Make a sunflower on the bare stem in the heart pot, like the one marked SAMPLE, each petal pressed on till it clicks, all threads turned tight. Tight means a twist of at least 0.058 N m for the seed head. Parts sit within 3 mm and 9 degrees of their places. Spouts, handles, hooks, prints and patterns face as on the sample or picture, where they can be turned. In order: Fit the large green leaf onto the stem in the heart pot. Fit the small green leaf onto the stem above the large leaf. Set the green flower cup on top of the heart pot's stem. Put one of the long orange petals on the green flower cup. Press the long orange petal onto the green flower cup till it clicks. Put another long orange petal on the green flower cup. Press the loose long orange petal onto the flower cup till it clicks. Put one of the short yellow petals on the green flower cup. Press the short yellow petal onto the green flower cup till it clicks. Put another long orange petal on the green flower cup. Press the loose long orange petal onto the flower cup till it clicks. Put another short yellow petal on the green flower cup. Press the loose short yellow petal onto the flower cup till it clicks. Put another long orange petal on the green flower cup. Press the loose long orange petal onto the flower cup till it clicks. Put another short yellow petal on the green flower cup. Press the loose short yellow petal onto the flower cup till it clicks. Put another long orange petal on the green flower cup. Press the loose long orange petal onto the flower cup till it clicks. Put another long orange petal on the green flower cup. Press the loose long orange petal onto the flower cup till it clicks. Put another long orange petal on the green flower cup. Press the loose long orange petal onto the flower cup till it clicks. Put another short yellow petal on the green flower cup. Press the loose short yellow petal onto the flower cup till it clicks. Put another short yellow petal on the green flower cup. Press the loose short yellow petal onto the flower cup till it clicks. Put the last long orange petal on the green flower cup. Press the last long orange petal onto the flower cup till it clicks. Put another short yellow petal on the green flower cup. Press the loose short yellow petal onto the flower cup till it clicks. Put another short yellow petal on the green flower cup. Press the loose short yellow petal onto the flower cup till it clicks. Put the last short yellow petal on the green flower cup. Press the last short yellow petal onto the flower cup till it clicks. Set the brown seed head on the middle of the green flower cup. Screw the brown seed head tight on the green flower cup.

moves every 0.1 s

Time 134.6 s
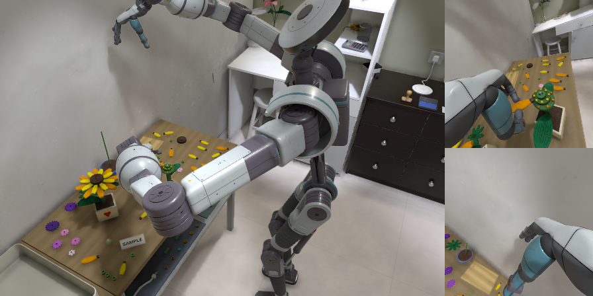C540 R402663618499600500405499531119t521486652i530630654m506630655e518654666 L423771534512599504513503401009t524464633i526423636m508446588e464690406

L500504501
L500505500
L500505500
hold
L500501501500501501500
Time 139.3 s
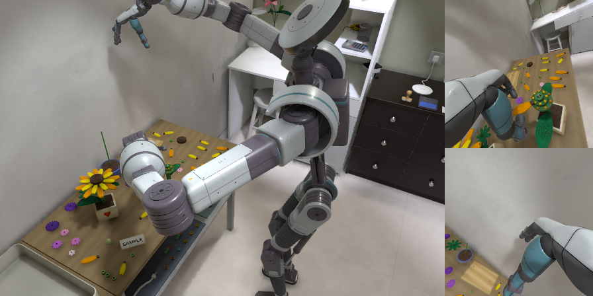C540 R402663618499600500405499531119t521486652i530630654m506630655e518654666 L426766533503600500512500401030t524477636i524407638m508446593e465686405

L508496495497500500500t496507510i498495509
L507498495497500500500t498503505i499496506
L504499497t501502502
Lt501501501
Lt501501501
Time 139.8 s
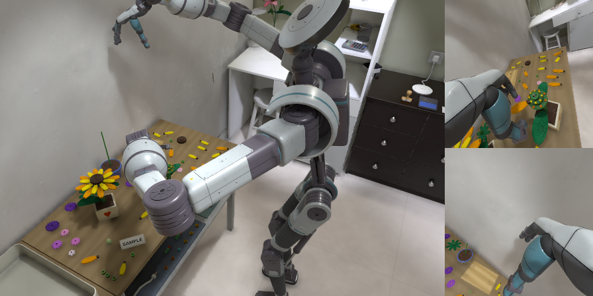C540 R402663618499600500405499531119t521486652i530630654m506630655e518654666 L428766531502600497512497401039t521483645i522401646m508446593e465685403

L500499499
L503498497498500500500
L506497495497501500500
L508497495497501500500e501493498
L509497495497500500500
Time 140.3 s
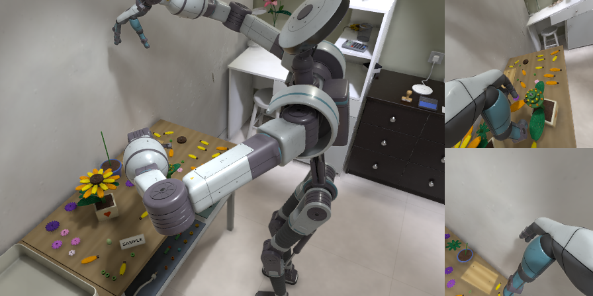C540 R402663618499600500405499531119t521486652i530630654m506630655e518654666 L430764529502600494511493401039t522483645i522401646m508446593e466683403

L508497495497500501500
L508498494496500500500
L507499494497500500500
L506501496497500500500
L504506497
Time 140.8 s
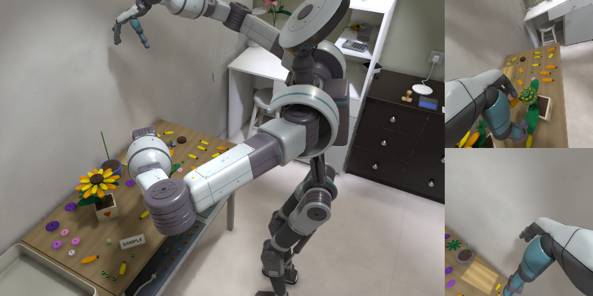C540 R402663618499600500405499531119t521486652i530630654m506630655e518654666 L434764526501599488512488401039t522483645i522401646m508446593e467682401

L502510500
L500511501
L500509502
L500508501
L500510500i499498501
